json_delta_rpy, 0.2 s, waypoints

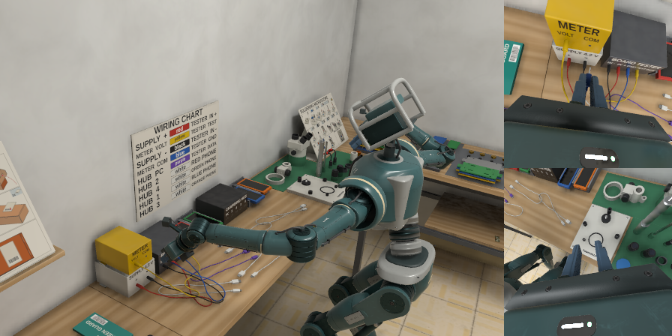R 292 -390 259, 54 39 -74, 59 -81 -1, 26. L 515 623 145, 66 -4 -75, -6 -100 0, 10. Base. Camera -373 1605 1087, 46 -78 -43, -85 -53 4

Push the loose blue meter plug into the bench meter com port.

{"right": {"position": {"x": -0.2, "y": -0.2, "z": -0.1}}, "left": {"position": {"x": 27.0, "y": 2.2, "z": -15.1}, "rotation": {"roll": 0.3, "pitch": -0.4, "yaw": 2.5}, "grip": 0.00}, "base": {"forward": 0.0, "left": 0.3, "turn_left": 0.0}}
